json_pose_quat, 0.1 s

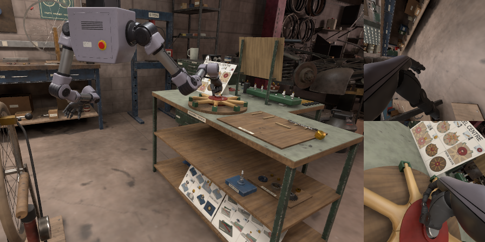R 538 -508 861, -8 -10 -99, 100 0 -8, 0, tips 15 35 107, 22 57 109, 5 43 70, -11 40 62, -27 37 56. L 188 445 667, -52 1 -85, -22 -97 12, 96, tips 15 12 123, 26 -105 124, 5 -106 125, -16 -106 122, -40 -102 103. Base. Camera -1075 -794 1232, 90 29 -33, 32 -95 4
{"right": {"position": [0.538, -0.508, 0.861], "rotation": [0.008, 0.704, 0.707, -0.064], "gripper": 0.000, "thumb": [0.015, 0.035, 0.107], "index": [0.022, 0.057, 0.109], "middle": [0.005, 0.043, 0.070], "ring": [-0.011, 0.040, 0.062], "little": [-0.027, 0.037, 0.056]}, "left": {"position": [0.188, 0.445, 0.667], "rotation": [0.030, 0.954, -0.124, -0.271], "gripper": 0.096, "thumb": [0.015, 0.012, 0.123], "index": [0.026, -0.105, 0.124], "middle": [0.005, -0.106, 0.125], "ring": [-0.016, -0.106, 0.122], "little": [-0.040, -0.102, 0.103]}, "base": [0.000, 0.000, 0.000]}

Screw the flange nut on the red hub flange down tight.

{"right": {"position": [0.538, -0.509, 0.861], "rotation": [0.031, 0.864, 0.498, -0.059], "thumb": [0.017, 0.044, 0.104], "index": [0.021, 0.048, 0.105], "middle": [0.005, 0.043, 0.067], "ring": [-0.011, 0.040, 0.059], "little": [-0.027, 0.037, 0.054]}}
